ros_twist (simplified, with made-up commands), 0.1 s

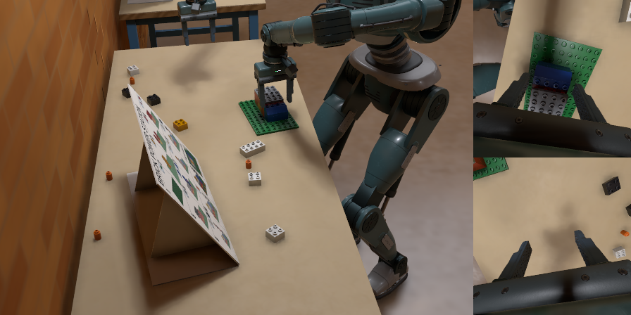R 372 -379 170, 0 0 -100, 94 -34 0, 71. L 312 -74 67, -1 0 -100, 95 -32 -1, 71. Base. Camera 1271 1176 977, -45 -69 -58, -82 57 -4

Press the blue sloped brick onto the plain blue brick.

right_twist: {linear: {x: 0.000, y: 0.000, z: 0.000}, angular: {x: 0.00, y: 0.00, z: 0.00}}
right_gripper: {position: 0.071}
left_twist: {linear: {x: 0.000, y: 0.000, z: 0.000}, angular: {x: 0.00, y: 0.00, z: 0.00}}
left_gripper: {position: 0.071}
cmd_vel: {linear: {x: 0.000, y: 0.000}, angular: {z: 0.00}}
